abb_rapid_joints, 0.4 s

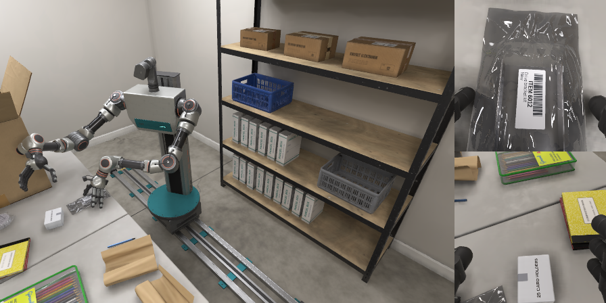R joints 53 25 -12 67 -117 72 -128, 794 -246 976, 63 55 -54, 66 -75 0, 111, tips 0 -65 145, 23 64 147, 0 64 147, -23 64 147. L joints 49 -2 -76 83 17 -70 140, 636 -160 756, 56 -33 -76, -51 -86 0, 107, tips 0 65 144, 23 -103 129, 0 -59 147, -23 -103 129. Torso joints 600. Base. Camera 1534 920 1803, -81 -24 -53, -28 96 -1
T_ROB_R: MoveAbsJ [53.2,25.4,-11.8,67.3,-116.5,72.1,-127.7], vmax, fine, tool0;
T_ROB_R: g_MoveTo 111.1;
T_ROB_R: Set_thumb [0.0,-65.2,145.3];
T_ROB_R: Set_index [23.0,63.7,147.1];
T_ROB_R: Set_middle [0.0,63.7,147.1];
T_ROB_R: Set_ring [-23.0,63.7,147.1];
T_ROB_L: MoveAbsJ [49.4,-2.0,-76.3,83.1,17.4,-69.6,140.0], vmax, fine, tool0;
T_ROB_L: g_MoveTo 107.0;
T_ROB_L: Set_thumb [0.0,65.2,144.0];
T_ROB_L: Set_index [23.0,-102.7,129.1];
T_ROB_L: Set_middle [0.0,-59.4,146.6];
T_ROB_L: Set_ring [-23.0,-102.8,129.1];
Set_torso [600.1];
Set_base [0.0,0.0,0.0];

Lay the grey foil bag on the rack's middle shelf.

T_ROB_R: MoveAbsJ [53.2,25.5,-11.7,67.2,-116.5,72.1,-127.8], vmax, fine, tool0;
T_ROB_R: g_MoveTo 111.0;
T_ROB_R: Set_thumb [0.0,-65.3,145.2];
T_ROB_R: Set_index [23.0,63.1,147.2];
T_ROB_R: Set_middle [0.0,63.1,147.2];
T_ROB_R: Set_ring [-23.0,63.1,147.2];
T_ROB_L: MoveAbsJ [49.5,-2.2,-76.6,82.6,17.1,-69.9,140.0], vmax, fine, tool0;
T_ROB_L: g_MoveTo 78.1;
T_ROB_L: Set_thumb [0.0,52.3,145.3];
T_ROB_L: Set_index [23.0,-102.9,128.6];
T_ROB_L: Set_middle [0.0,-41.7,143.5];
T_ROB_L: Set_ring [-23.0,-102.9,128.6];
